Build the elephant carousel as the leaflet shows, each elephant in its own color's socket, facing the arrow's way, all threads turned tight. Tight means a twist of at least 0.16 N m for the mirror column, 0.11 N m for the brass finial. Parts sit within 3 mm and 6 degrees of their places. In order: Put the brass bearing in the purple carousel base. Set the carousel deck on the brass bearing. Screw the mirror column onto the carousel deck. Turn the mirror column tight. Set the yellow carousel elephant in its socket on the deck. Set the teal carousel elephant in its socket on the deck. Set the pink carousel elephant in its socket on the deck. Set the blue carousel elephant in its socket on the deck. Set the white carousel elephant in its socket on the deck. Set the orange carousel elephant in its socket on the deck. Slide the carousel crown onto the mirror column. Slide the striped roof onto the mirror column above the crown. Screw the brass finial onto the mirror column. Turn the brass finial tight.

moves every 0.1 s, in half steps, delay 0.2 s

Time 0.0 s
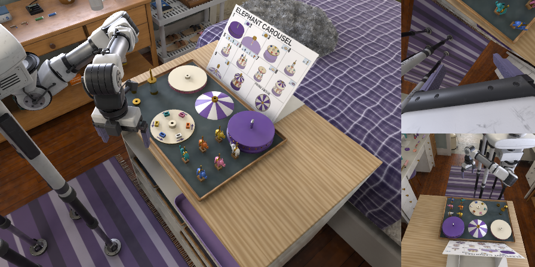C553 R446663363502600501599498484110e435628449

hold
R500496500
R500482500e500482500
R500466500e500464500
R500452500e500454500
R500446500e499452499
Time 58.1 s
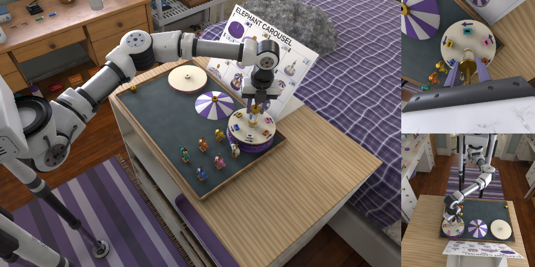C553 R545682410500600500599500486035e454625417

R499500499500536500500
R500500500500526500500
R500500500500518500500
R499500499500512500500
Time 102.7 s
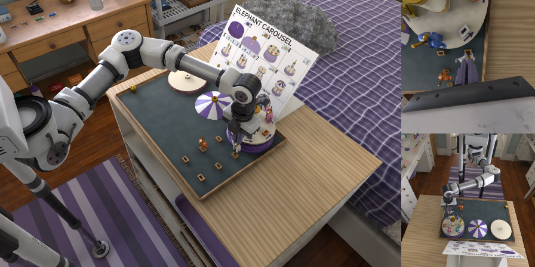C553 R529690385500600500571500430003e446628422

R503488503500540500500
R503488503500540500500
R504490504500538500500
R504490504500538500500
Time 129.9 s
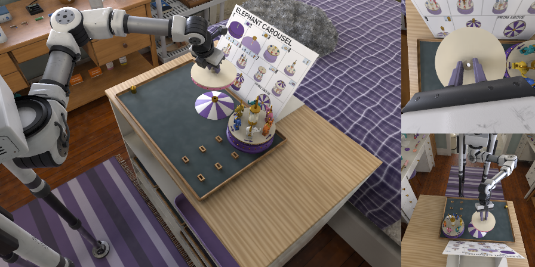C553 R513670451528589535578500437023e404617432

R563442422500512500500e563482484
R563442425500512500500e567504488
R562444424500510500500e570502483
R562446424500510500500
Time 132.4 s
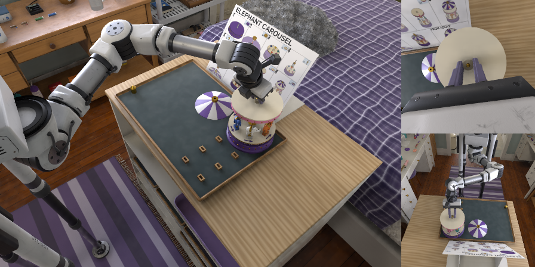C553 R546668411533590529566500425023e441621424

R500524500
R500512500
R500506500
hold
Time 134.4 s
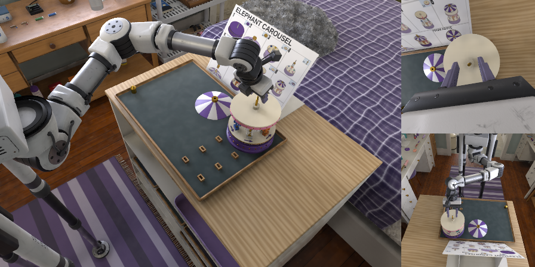C553 R545662411533590530566500425044e441620424

R444518568500498500500
R438540574
R440544572
R438546571
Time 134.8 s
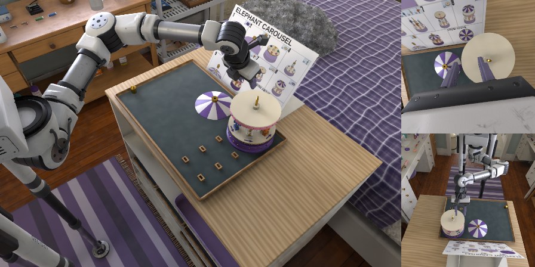C553 R535660423533590530567500425044e431618427

R440548569499498501500
R445554566
R452562559
R460572547
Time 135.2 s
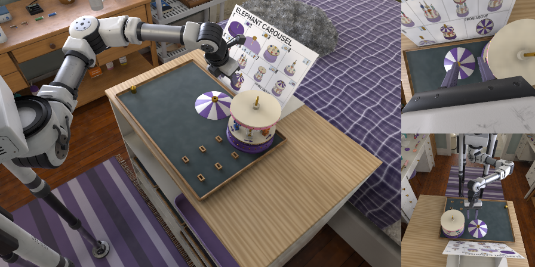C553 R522670438532590530567500426044e415624433

R469578534500498500500
R480582522
R488580513
R495564506
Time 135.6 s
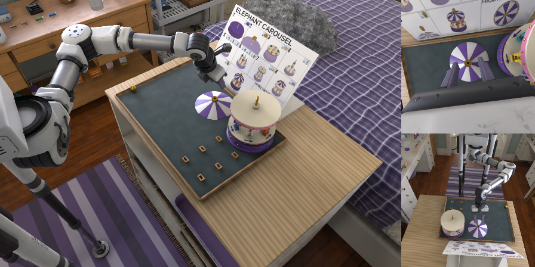C553 R515685447532590530568500426044e406632435

R499544501e499530501
R500522500
hold
hold
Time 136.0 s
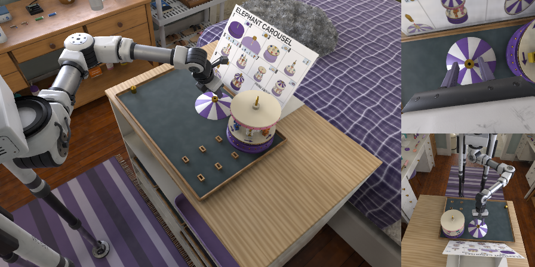C553 R514698449532590530568500426044e404639436

R500506500
R500514500
R500524500
R500530500
R499528501
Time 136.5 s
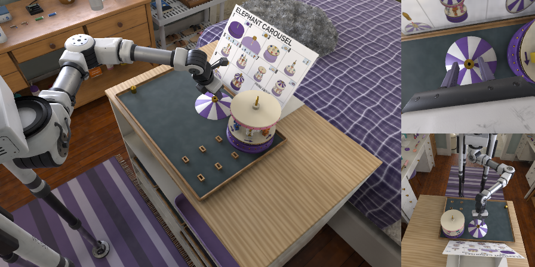C553 R514699449532590530568500427044e404641436

R499520501
R500510500
hold
hold
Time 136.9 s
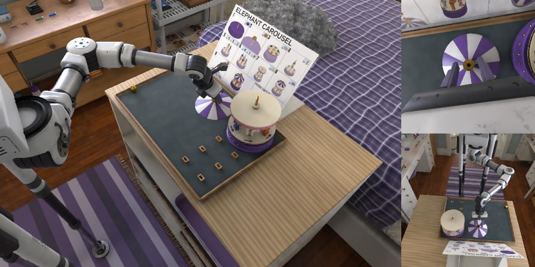C553 R513705449532590530568500427044e404643436

hold
R500500500500500500460
R500500500500500500460
R500500500500500500460
R500500500500500500460
R500500500500500500473
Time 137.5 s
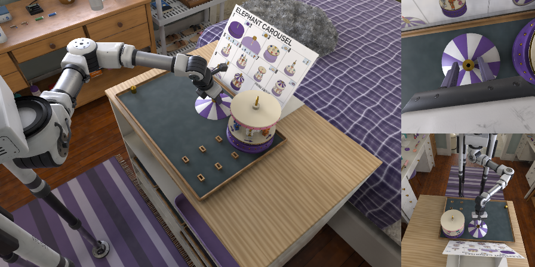C553 R514705449532590530568500427042e405644436

hold
R500492500
R500478500
R500456500
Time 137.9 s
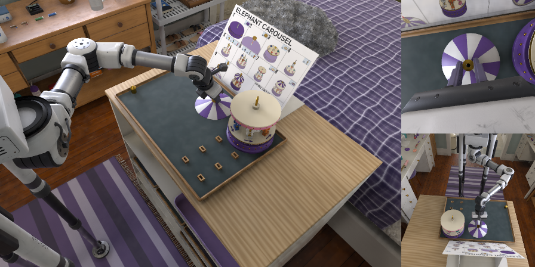C553 R514705449532590530568500427025e405644436

R500432500
R500418500
R500414500
R499414501
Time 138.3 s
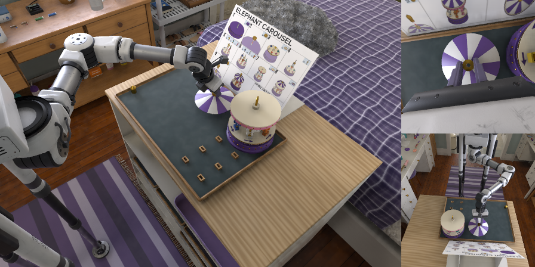C553 R514694449532590530568500426025e404639436

R499412501
R503412500
R505414494500502500500
R515416484
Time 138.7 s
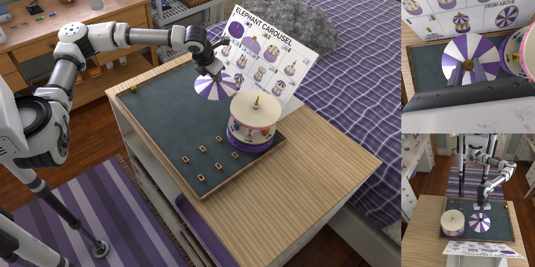C553 R513676449532590530568500427025e404630435

R526420472
R539430457
R550444442
R559460432500502500500
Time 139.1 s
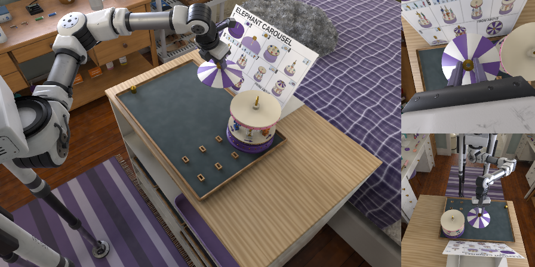C553 R517658444532590529567500426025e408621433

R563474425
R566482422
R567486420
R567490423
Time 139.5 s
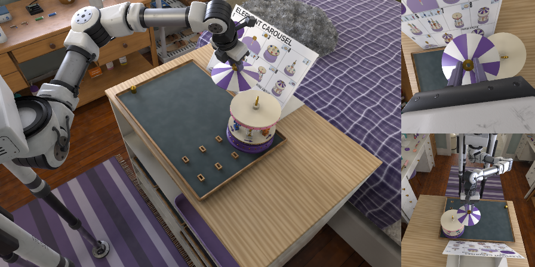C553 R530650429532590529567500425025e421615429

R565494426
R548504441
R527520468501502499500
R509522490
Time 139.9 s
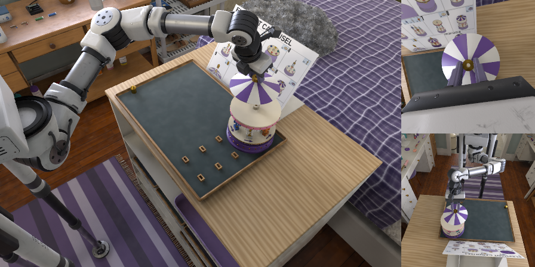C553 R544649413532590529567500425025e437612422

R501512499
hold
hold
R500506500
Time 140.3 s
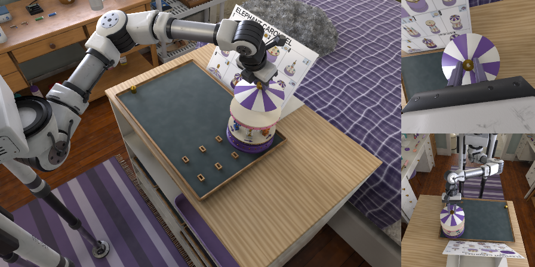C553 R546652411533590529566500425025e441613421

R499514501
R499524501
R500530500
R500536500
R499540499
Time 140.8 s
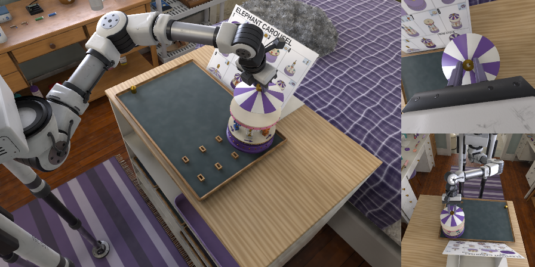C553 R546655411533590529566500425025e441614422

R499542499
R500538500
R500530500
R500520500
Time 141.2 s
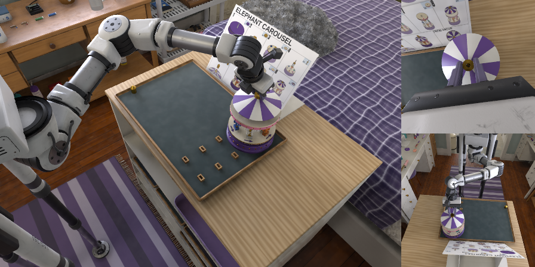C553 R546663411533590529566500425025e441618423

hold
hold
hold
R500500500500500500521
